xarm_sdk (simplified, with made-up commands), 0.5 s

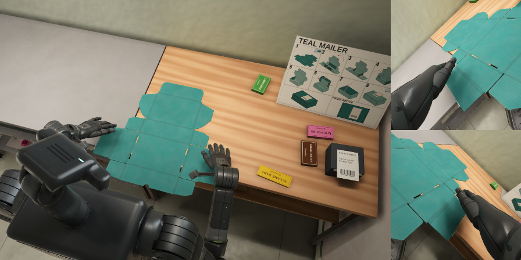R 351 -235 820, -6 9 -99, 96 29 -3, 30, tips 55 104 75, 27 144 97, 4 153 102, -17 145 97, -40 123 85. L 352 241 821, -6 -9 -99, -95 30 3, 14, tips 56 -104 74, 25 -135 106, 4 -131 119, -13 -114 119, -40 -123 85. Base. Camera -88 -335 1969, 45 16 -88, 28 -96 -4
right.set_servo_cartesian([350.9, -235.3, 820.5, -178.4, -6.0, 106.5])
right.set_gripper_position(264)
right.move_thumb(55.2, 103.6, 74.7)
right.move_index(26.7, 143.5, 96.9)
right.move_middle(4.1, 153.1, 102.3)
right.move_ring(-17.3, 144.7, 97.4)
right.move_little(-39.5, 123.3, 84.8)
left.set_servo_cartesian([351.5, 241.3, 821.3, 178.1, -5.9, -107.1])
left.set_gripper_position(125)
left.move_thumb(55.9, -103.8, 74.5)
left.move_index(24.8, -135.3, 106.1)
left.move_middle(4.4, -130.5, 119.5)
left.move_ring(-13.3, -114.0, 118.9)
left.move_little(-40.4, -122.6, 84.9)
base.move(0.0, 0.0, 0.0)

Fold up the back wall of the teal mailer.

right.set_servo_cartesian([350.0, -206.8, 810.2, -181.8, -5.7, 113.8])
right.move_thumb(55.2, 103.5, 74.8)
right.move_index(26.8, 143.5, 96.9)
right.move_middle(4.5, 152.7, 101.9)
right.move_ring(-17.8, 144.4, 97.5)
left.set_servo_cartesian([361.3, 241.8, 830.1, 174.4, -12.5, -104.0])
left.set_gripper_position(123)
left.move_thumb(56.4, -103.6, 74.3)
left.move_index(24.8, -135.5, 105.8)
left.move_middle(4.3, -130.3, 119.6)
left.move_ring(-13.2, -113.8, 119.0)
left.move_little(-40.5, -122.6, 84.8)
base.move(-0.1, -0.1, 0.0)
